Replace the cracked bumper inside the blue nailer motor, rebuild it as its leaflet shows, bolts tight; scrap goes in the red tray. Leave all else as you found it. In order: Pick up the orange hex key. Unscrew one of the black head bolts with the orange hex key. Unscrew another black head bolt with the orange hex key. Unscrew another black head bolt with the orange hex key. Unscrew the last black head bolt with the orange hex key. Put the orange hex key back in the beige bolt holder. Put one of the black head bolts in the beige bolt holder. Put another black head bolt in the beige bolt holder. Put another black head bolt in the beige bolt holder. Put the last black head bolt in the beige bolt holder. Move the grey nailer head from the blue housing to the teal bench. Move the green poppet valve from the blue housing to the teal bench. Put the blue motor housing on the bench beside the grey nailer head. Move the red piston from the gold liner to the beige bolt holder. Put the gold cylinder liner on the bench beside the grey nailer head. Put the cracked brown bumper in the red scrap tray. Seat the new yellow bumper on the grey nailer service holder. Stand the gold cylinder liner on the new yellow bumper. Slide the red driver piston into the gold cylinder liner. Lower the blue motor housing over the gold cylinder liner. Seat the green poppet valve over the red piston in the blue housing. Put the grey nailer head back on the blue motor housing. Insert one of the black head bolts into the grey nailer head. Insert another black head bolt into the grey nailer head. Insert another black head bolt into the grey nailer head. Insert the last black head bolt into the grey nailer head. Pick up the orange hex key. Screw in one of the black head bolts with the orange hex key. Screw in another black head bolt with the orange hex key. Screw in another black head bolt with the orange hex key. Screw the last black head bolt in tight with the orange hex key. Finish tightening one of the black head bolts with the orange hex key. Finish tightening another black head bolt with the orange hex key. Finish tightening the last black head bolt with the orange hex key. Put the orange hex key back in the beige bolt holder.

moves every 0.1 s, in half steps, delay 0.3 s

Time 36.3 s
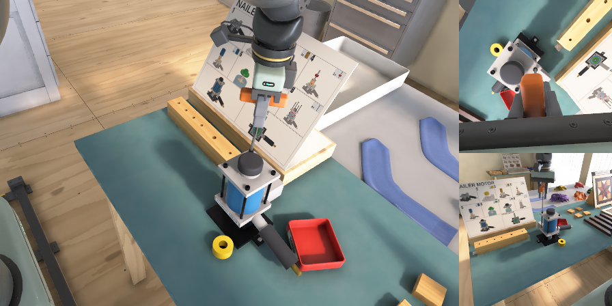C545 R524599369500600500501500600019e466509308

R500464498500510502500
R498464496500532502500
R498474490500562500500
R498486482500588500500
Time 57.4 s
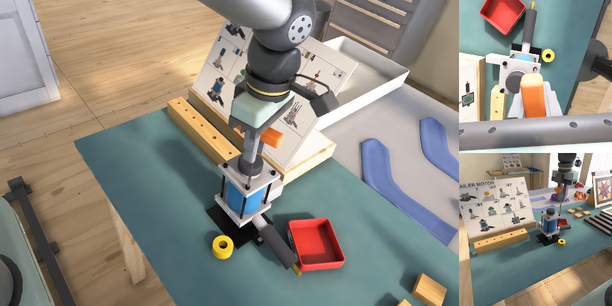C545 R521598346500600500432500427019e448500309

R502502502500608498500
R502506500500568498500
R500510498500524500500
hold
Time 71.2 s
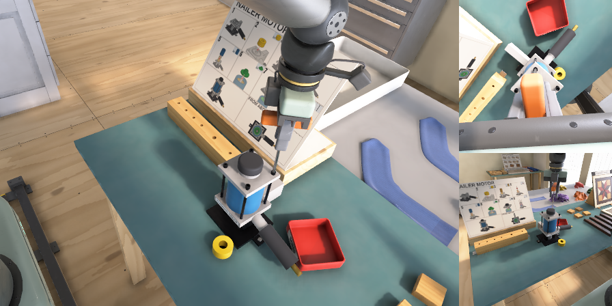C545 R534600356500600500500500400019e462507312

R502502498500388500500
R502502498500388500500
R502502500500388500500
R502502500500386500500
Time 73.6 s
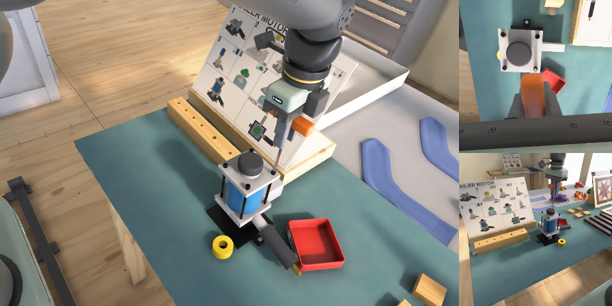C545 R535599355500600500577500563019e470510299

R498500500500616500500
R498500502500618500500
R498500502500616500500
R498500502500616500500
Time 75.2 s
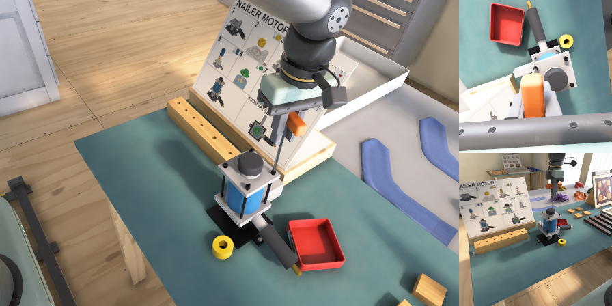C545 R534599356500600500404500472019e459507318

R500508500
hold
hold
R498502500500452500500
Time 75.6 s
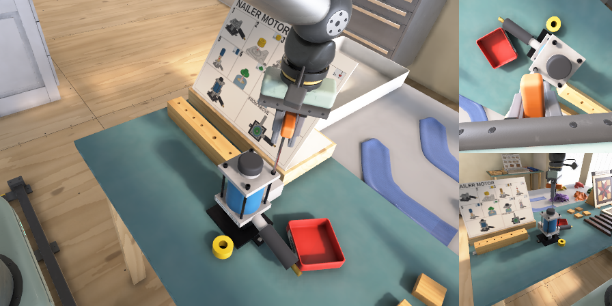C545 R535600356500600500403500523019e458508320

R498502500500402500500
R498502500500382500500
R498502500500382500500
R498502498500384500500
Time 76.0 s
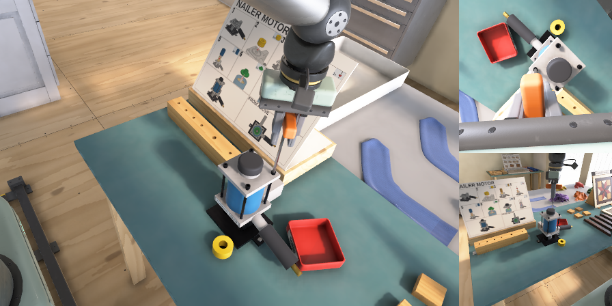C545 R534600357500600500400500499019e459508320

R498502498500384500500
R500502498500384500500e513500474
R500502498500384500500
R500502498500384500500
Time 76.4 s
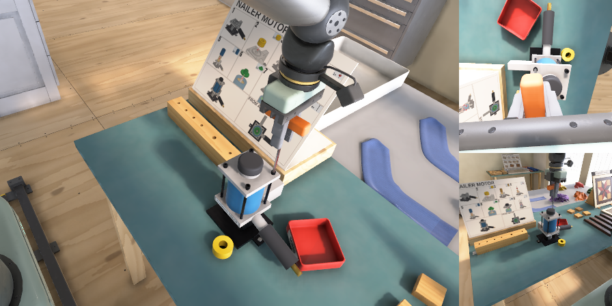C545 R534600356500600500438500422019e461507316

R500502498500382500500
R502502498500382500500
R502502498500384500500
R502502498500384500500
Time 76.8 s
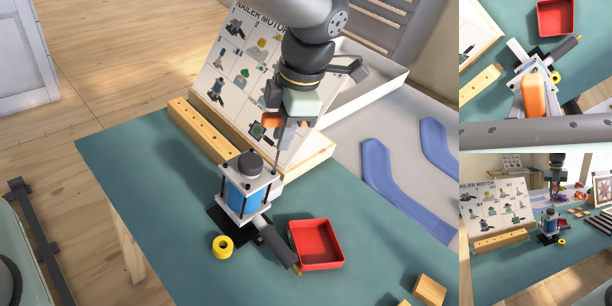C545 R534600356500600500521500402019e463507311

R502502498500384500500
R502502500500384500500e517508474
R502502500500384500500
R502502500500384500500
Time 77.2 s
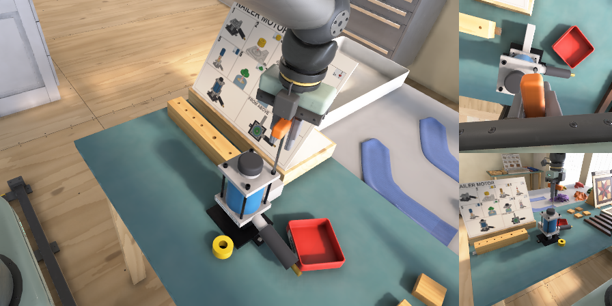C545 R534600355500600500589500455019e466508306

R502502500500382500500
R502502502500384502500
R502502502500384502500
R502502502500384500500
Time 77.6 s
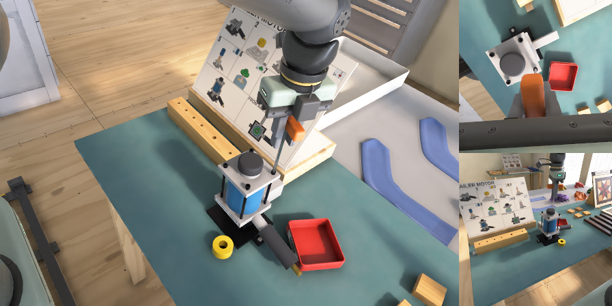C545 R534600355501600500592500540019e469510301

R502502502502384500500e525516467
R502502502500382502500
R500502502500390502500
R500494502502432500500
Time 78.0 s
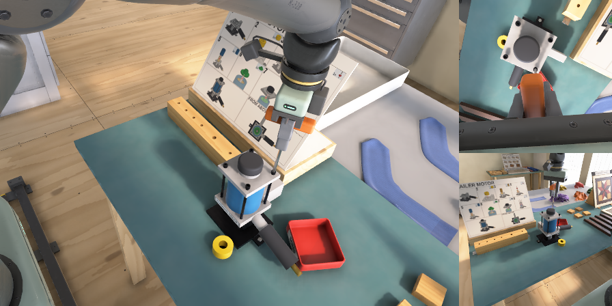C545 R535600356501600499527500596019e473512296

R500488500502486500500
R500490498500546500500
R500496498500594500500
R500500498500612500500
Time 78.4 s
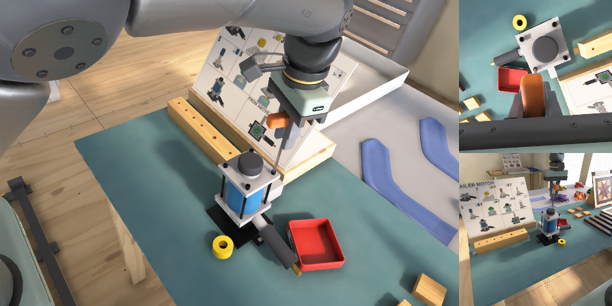C545 R535599356500600500465500594019e478515291

R500500498500616500500
R498500498500616500500
R498500498498616500500
R498500498498616500500
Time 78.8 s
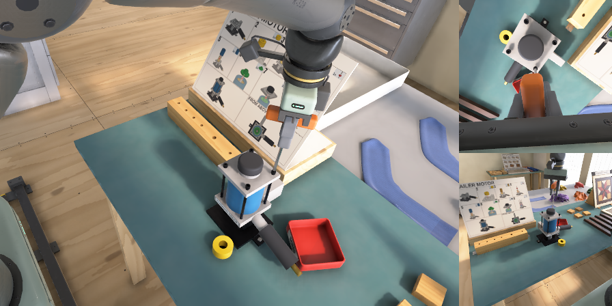C545 R535598356500600500533500595019e474512295

R498500500500616500500
R496500500500616500500e486494516
R496500500500616500500
R498500500500616500500
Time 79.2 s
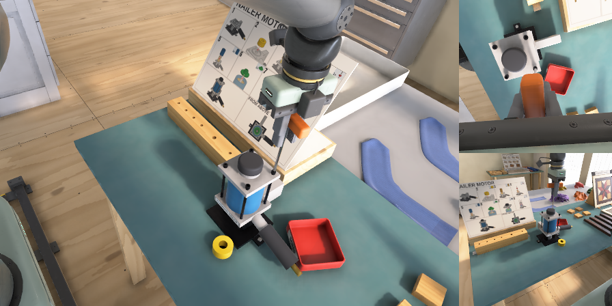C545 R535598355500600500594500535019e469509301

R498500502500616500500
R498500502500616500500
R498500502500616500500
R498500502500616500500
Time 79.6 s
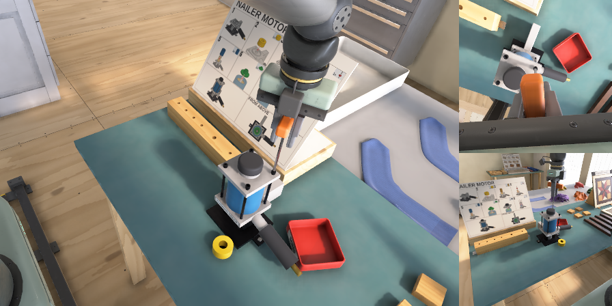C545 R534598355500600500586500450019e466508305

R500500502500616500500
R500500502500616500500
R500500504500616500500
R502500502500616500500
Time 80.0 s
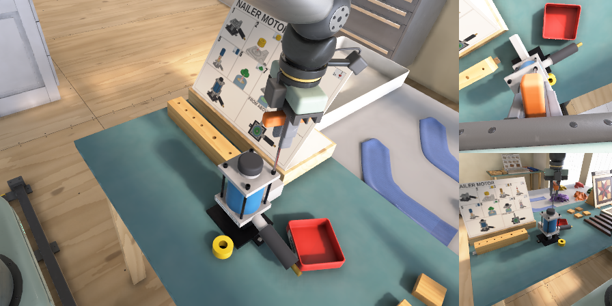C545 R534599356500600500516500401019e463507310

R502500502500616500500e494500514
R502500502500616500500
R504500500500618500500
R502500500500618500500
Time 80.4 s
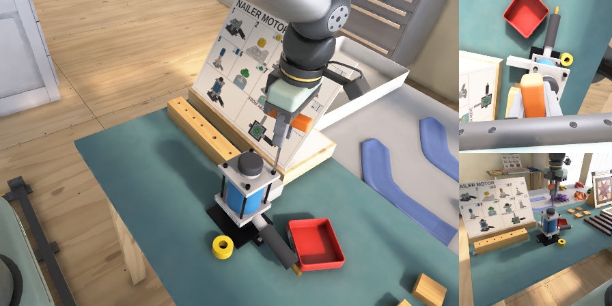C545 R534599356500600500434500425019e461507315

R502500500500608500500
R502506500500566500500
R500510500500522500500
R500508500500504500500
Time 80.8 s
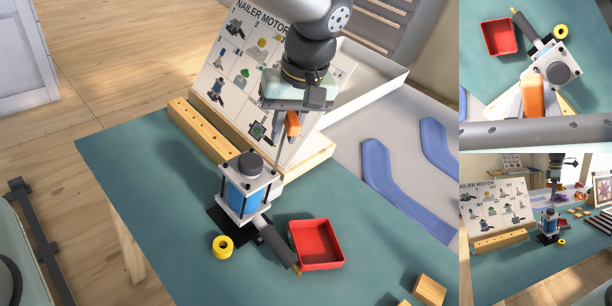C545 R534599356500600500400500504019e459507318

R500502500
hold
hold
R500502500500450500500
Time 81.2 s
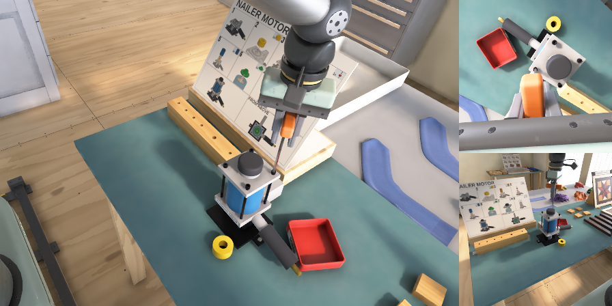C545 R535600357500600500403500523019e459508320

R498502500500402500500
R498502500500384500500
R498502500500382500500
R498502498500382500500
R498502498500384500500e511500474
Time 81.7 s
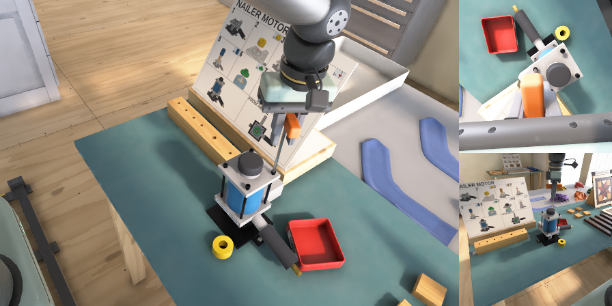C545 R534600357500600500403500477019e459508319

R500502498500384500500
R500502498500384500500
R500502498500384500500
R500502498500382500500
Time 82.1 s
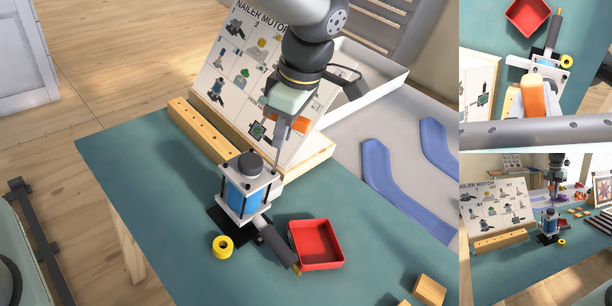C545 R534600356500600500457500410019e461507314

R502502498500384500500
R502502498502384500500
R502502498502384500500
R502502500500382500500e517506474
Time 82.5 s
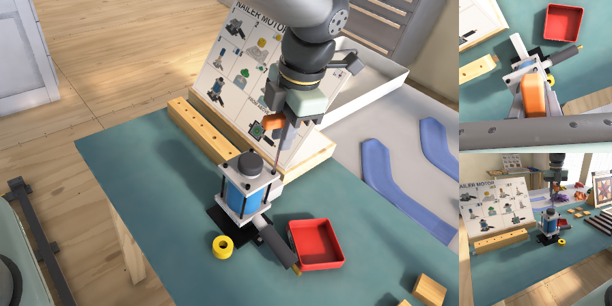C545 R534600356500600500542500409019e464508309

R502502500500382500500
R502502500502384500500
R502502500502384500500
R502502502500384500500
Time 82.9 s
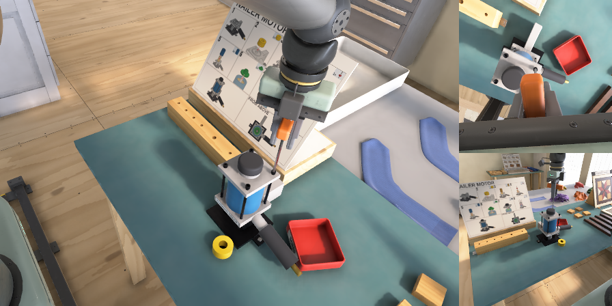C545 R534600355500600499597500476019e467508305

R502502502500384500500
R502502502500384500500
R502502502500384502500e525516469
R502502502500384502500
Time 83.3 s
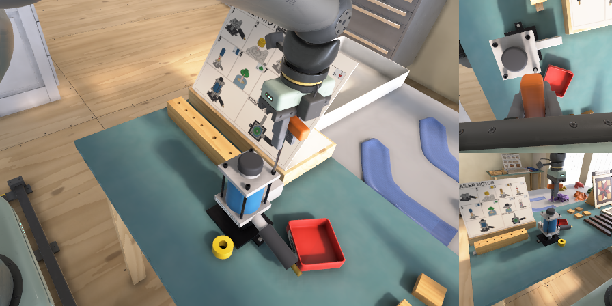C545 R535600355500600500581500559019e470510300

R500502502502382502500
R500500502502392500500
R500494502500432500500
R500488500500484500500
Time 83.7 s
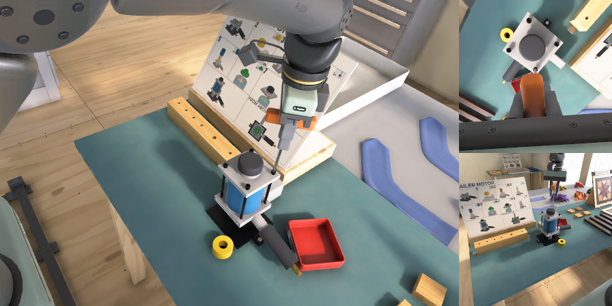C545 R535600356500600500505500600019e475513294

R500490498500546500500
R500496498500594500500
R500500500500614500500
R498500498500616500500
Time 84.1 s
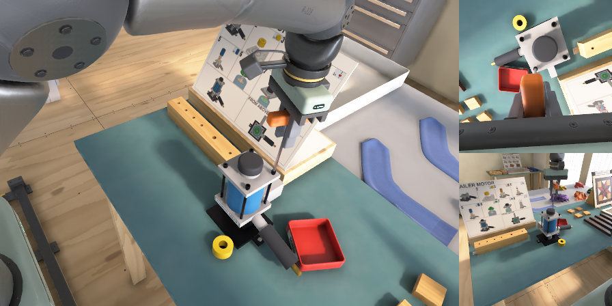C545 R535598356500600500471500596019e477515291

R498500498500616500500
R498500498500616500500e483490520
R498500498500616500500
R498500498498616500500
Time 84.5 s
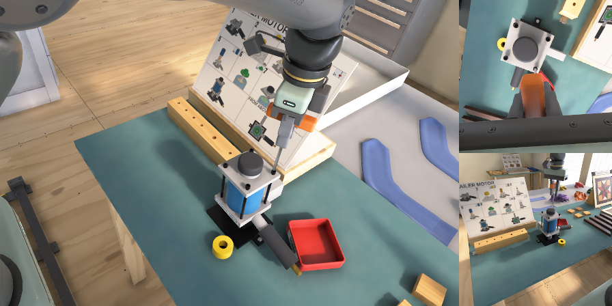C545 R535598356500600500553500585019e473511296

R498500500498616500500
R498500502500616500500
R496498500500616500500
R496500500500616500500
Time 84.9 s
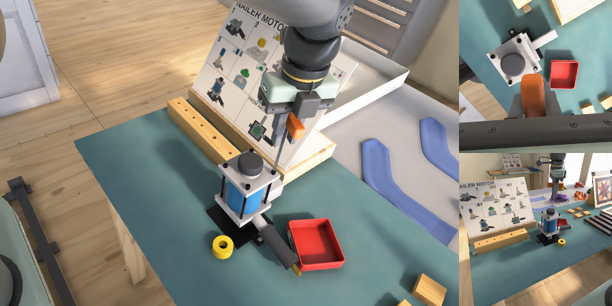C545 R534598355500600500599500513019e469509301

R498500502500616500500
R500500502500616500500
R500500502500616500500
R500500504500616500500e492498514
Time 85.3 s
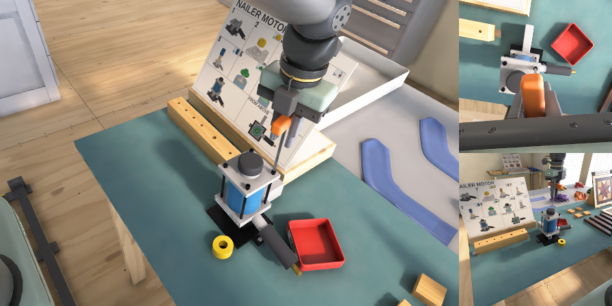C545 R534598355500600500573500432019e465508306

R500500504500616500500
R502502502500616500500
R500500502500618500500
R500500502500618500500
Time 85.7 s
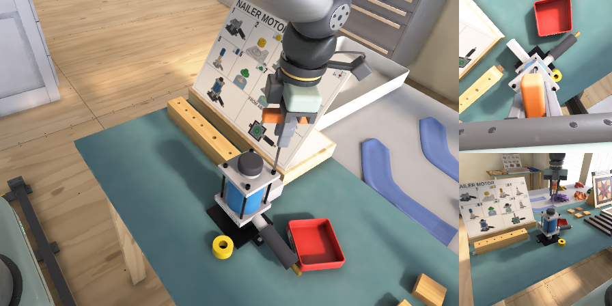C545 R534598356500600500494500400019e463507310

R502500500500616500500
R504500500500616500500
R502500500500616500500
R502500500500608500500
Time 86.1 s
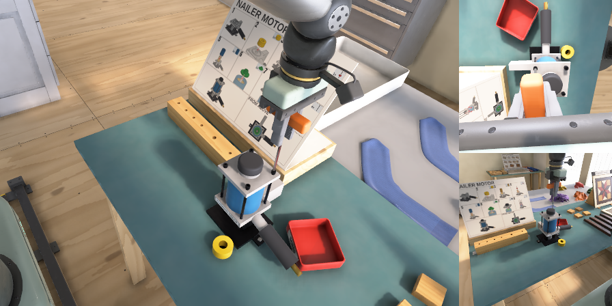C545 R534598357500600500418500442019e461507315

R502506500498566500500
R500510500498524500500
R500508500
hold
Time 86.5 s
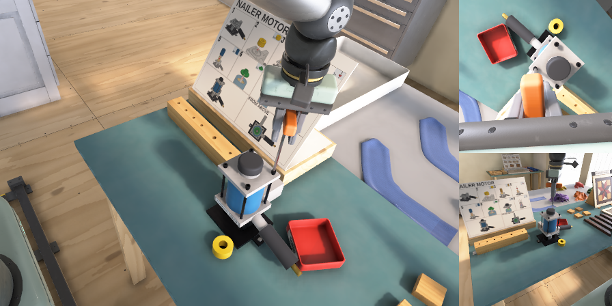C545 R535599356500600500402500519019e459507319

R500502500500498500500
hold
R500502500500490500500
R498502500500450500500
R498502500500408500500e509498476
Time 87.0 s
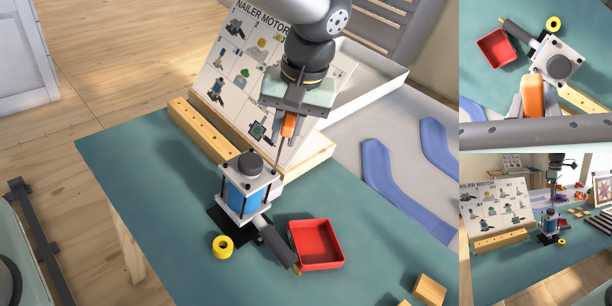C545 R535600357500600500403500523019e459508320

R498502500500388500500
R498502498500382502500
R498502498500382500500
R498502498500384500500
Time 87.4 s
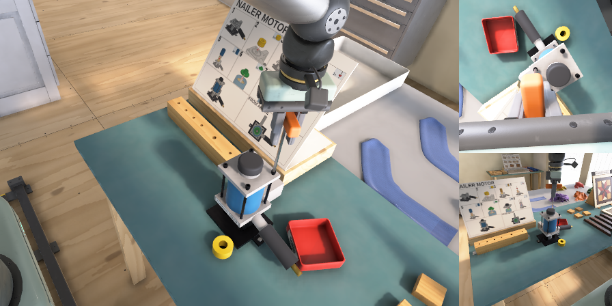C545 R534600357500600500403500477019e459507318

R500502498500384500500
R500502498500382500500
R500502498500384500500
R500502498500384500500
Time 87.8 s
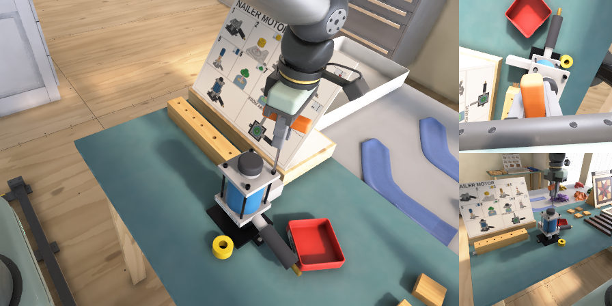C545 R534600356500600500457500410019e461507313

R502502498500384500500
R502502498500384500500e517506474
R502502498500384500500
R502502498500382500500
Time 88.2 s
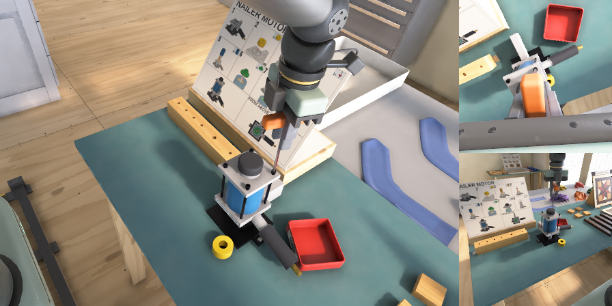C545 R534600356500600500542500409019e464507309

R502502500500382500500
R502502500500384500500
R502502500500384500500
R502502500500384500500
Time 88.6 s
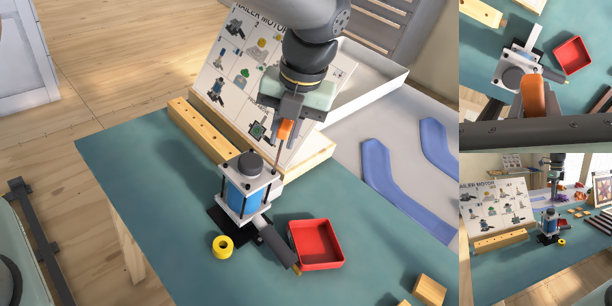C545 R534599355500600500597500476019e467508304

R502502502500384502500
R502502502500384502500e527516469
R502502502500384500500
R502502502502384500500
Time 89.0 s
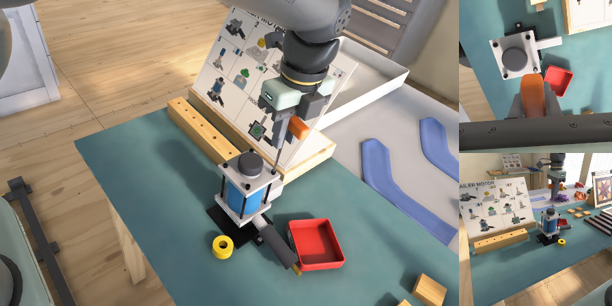C545 R535599355501600500580500559019e470510299

R500502502500384502500
R500502502500392500500
R500494502500432500500
R500488500500484500500
